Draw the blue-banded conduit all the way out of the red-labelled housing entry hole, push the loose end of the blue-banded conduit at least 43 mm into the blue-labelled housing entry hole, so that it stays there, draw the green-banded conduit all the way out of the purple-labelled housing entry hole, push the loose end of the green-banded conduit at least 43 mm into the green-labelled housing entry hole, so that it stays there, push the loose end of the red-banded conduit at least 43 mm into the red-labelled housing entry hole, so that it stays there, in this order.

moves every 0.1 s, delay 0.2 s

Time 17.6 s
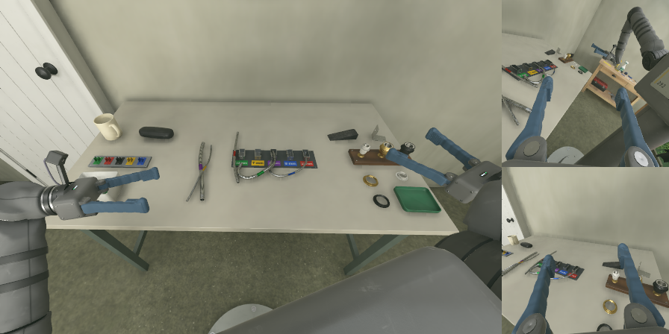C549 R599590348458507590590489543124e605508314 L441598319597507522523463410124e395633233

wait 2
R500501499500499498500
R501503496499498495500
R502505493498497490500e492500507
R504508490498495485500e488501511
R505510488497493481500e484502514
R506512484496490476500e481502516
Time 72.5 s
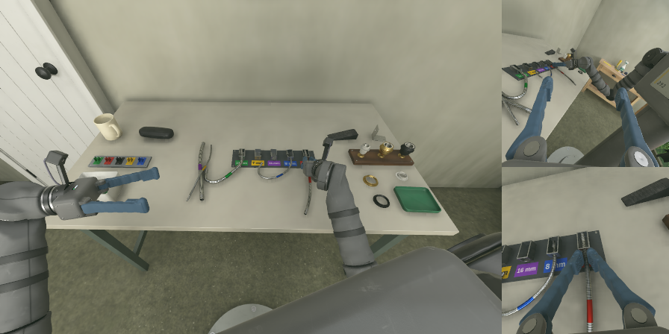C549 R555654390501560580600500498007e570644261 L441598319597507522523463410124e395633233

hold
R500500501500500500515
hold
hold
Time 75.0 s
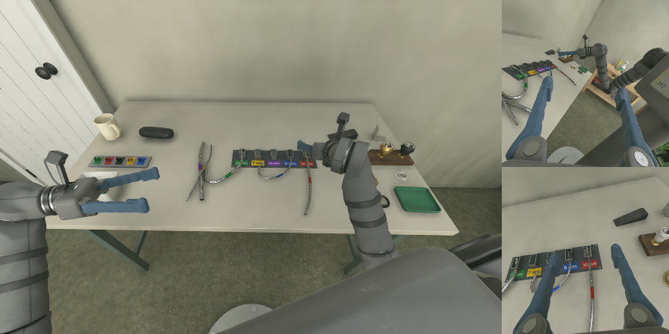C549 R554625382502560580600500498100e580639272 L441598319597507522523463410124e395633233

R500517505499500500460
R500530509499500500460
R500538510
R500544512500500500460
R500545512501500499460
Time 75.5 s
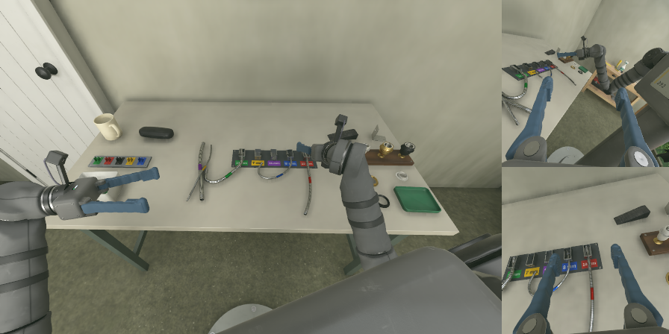C549 R555629383502561580600500498093e579640270 L441598319597507522523463410124e395633233

R500542511500500499463
R501536510
R501529508
R500524505
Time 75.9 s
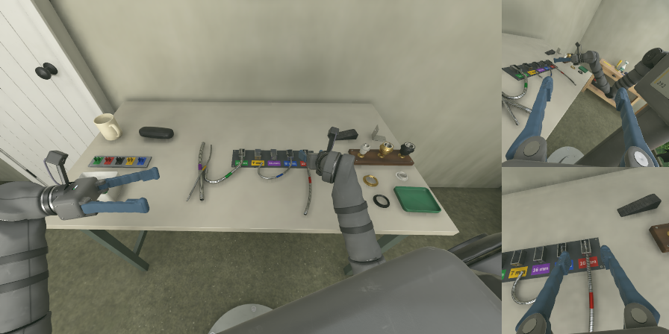C549 R555643387502561580600500498059e573643264 L441598319597507522523463410124e395633233

R500519503
R500515503
R501510502
hold
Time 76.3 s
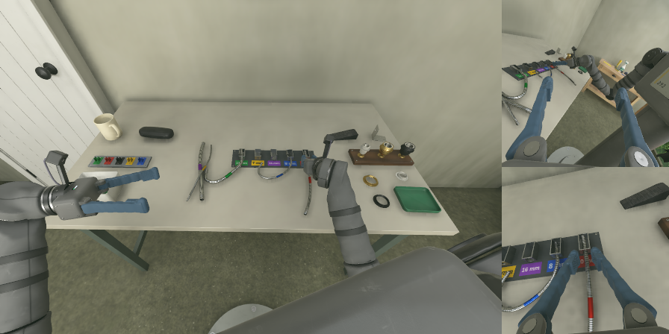C549 R555651389502561579600499498023e571643262 L441598319597507522523463410124e395633233

R500502500
R500501500500500500477
hold
hold
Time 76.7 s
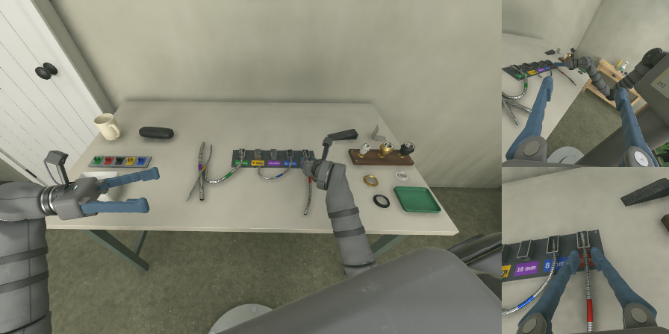C549 R555654390502561579600499498023e570644262 L441598319597507522523463410124e395633233

hold
hold
hold
hold
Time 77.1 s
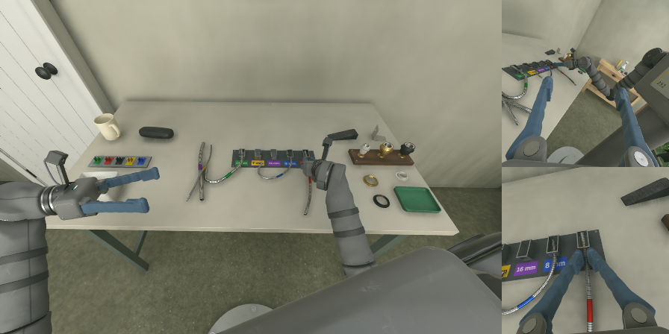C549 R555654390502561579600499498008e570644262 L441598319597507522523463410124e395633233

R500500501
R500499502
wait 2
R500500501
hold
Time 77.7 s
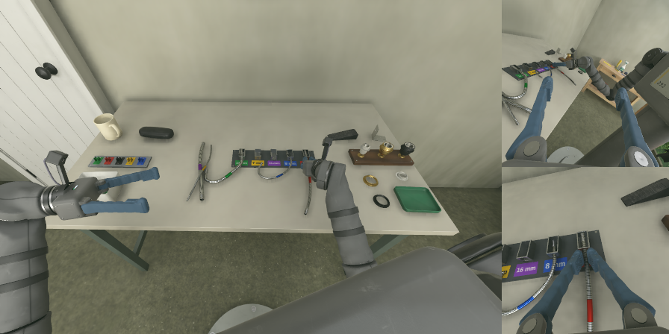C549 R555654390502561579600499498008e570644262 L441598319597507522523463410124e395633233

hold
hold
R500500500
R500500499
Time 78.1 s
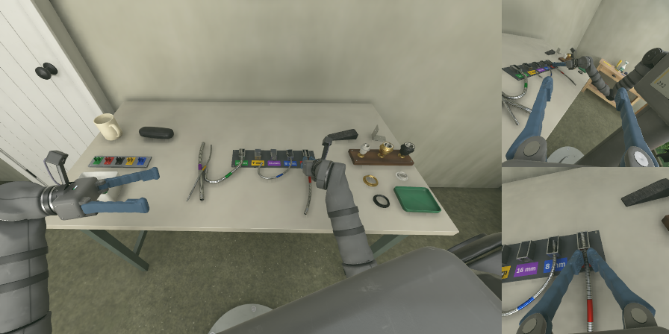C549 R555654390502561579600499498008e570644262 L441598319597507522523463410124e395633233

hold
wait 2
R500500500500500500515
hold
hold
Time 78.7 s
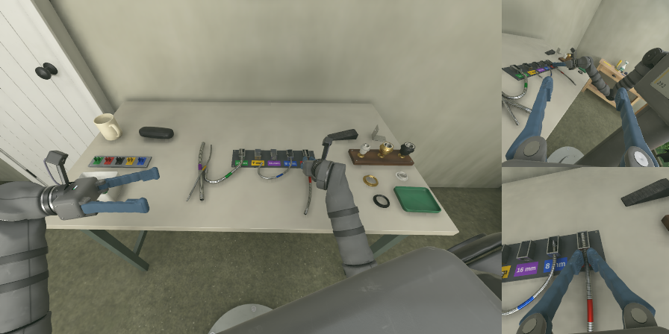C549 R555654390502561579600499498008e570644262 L441598319597507522523463410124e395633233

hold
hold
hold
R500499500
R500493498
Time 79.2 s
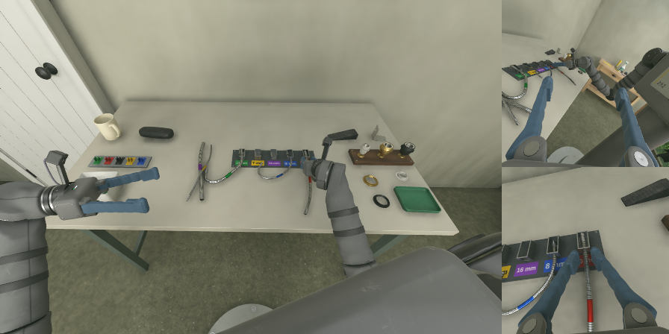C549 R555654390502561579600499498023e570644262 L441598319597507522523463410124e395633233

R500485497500500500504
R500474494
R500463491500500500540
R500454487500500500540
R499449484500500500540
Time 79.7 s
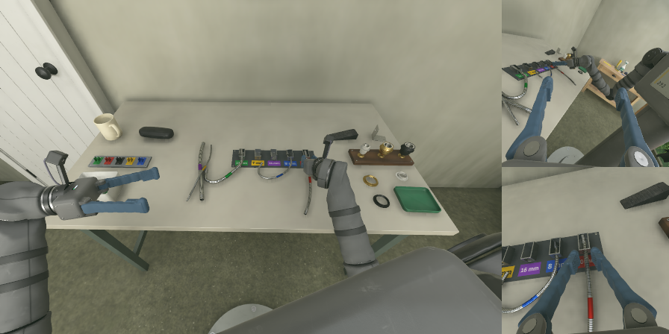C549 R555651389502561579600499498023e571643263 L441598319597507522523463410124e395633233

R499450483500500500530
R499455484500500501526
R500465488
R500475491
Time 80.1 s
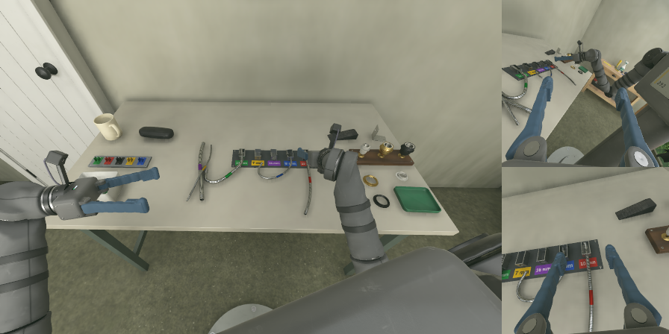C549 R555635385502560580600499498089e576642267 L441598319597507522523463410124e395633233

R500486495
hold
hold
hold
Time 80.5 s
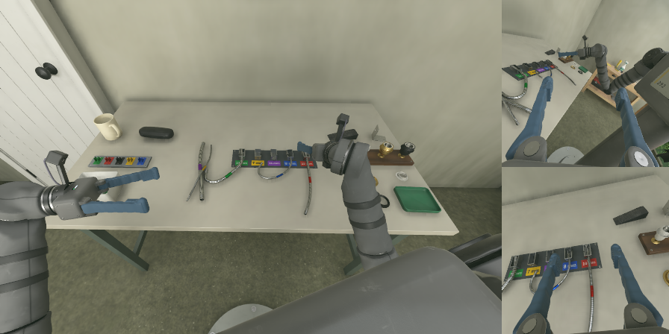C549 R555625381502560580600500498100e580640271 L441598319597507522523463410124e395633233

hold
hold
hold
hold
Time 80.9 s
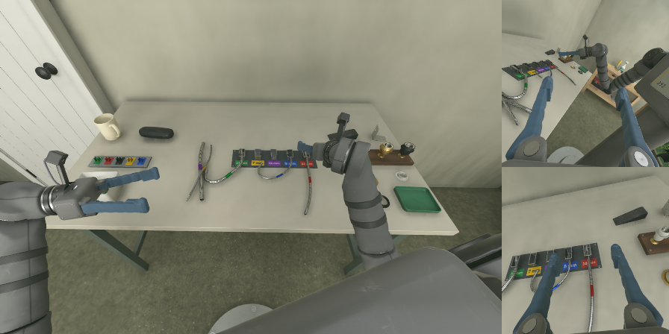C549 R555625381502560580600500498100e580640271 L441598319597507522523463410124e395633233

hold
hold
hold
hold
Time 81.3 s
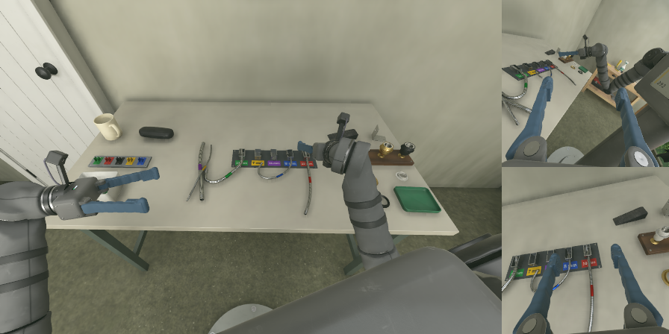C549 R555625381502560580600500498100e580640271 L441598319597507522523463410124e395633233

done
